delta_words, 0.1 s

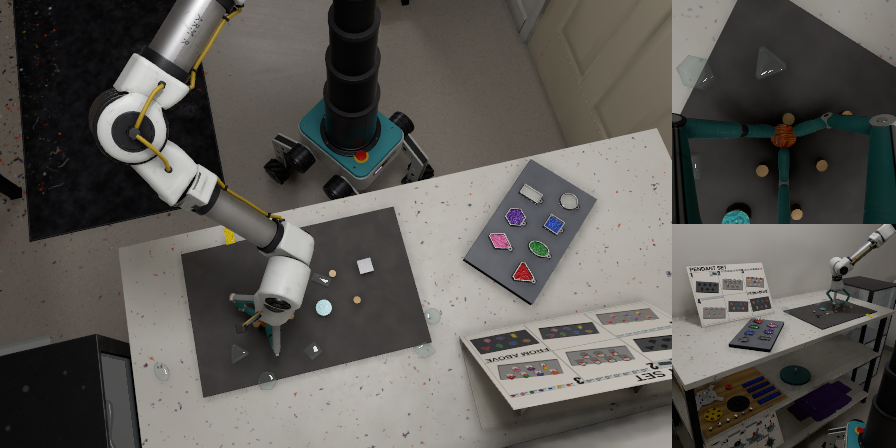R -165 1252 178, -23 97 -8, -19 3 98, 27, tips 0 -19 166, 18 10 167, -18 10 166. Base. Camera 1242, -1 95 31, 100 1 0

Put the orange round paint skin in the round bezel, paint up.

R right 1 up 11 tipaway 0 close 15t500505498i493496497m506496498 B500500500
